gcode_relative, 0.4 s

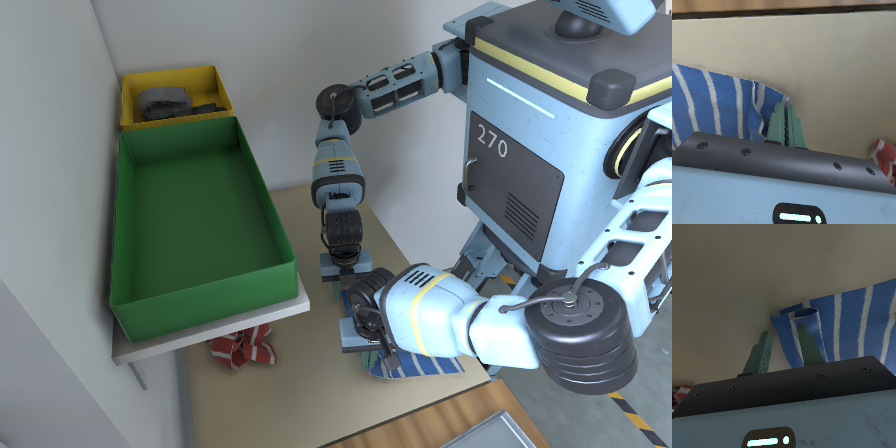R 407 -47 803, -6 2 -100, -96 28 7, 36. L 440 139 817, -1 0 -100, 96 -27 -1, 2. Base. Camera 669 521 1553, -29 -71 -65, -93 36 1

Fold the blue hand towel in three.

T1 G91 G1 X0.9 Y-0.7 Z-6.1
T2 G91 G1 X0.2 Y0.2 Z3.0 A0.0 B0.0 C0.0 S0.0
